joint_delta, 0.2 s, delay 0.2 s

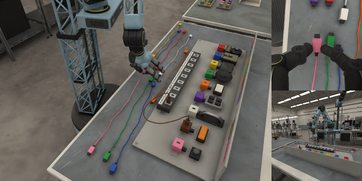R joints 40 37 -16 124 43 42 -78, 407 -317 74, 11 36 -92, 97 -25 2, 14, tips 0 -20 176, 30 98 175, 0 18 178, -30 98 175. Torso joints 634. Base. Camera 528 -1200 773, -13 71 -69, 98 18 0

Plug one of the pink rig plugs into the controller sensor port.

R548520566422591553466486t500510496i500497501m500485494r500497502 B500500500
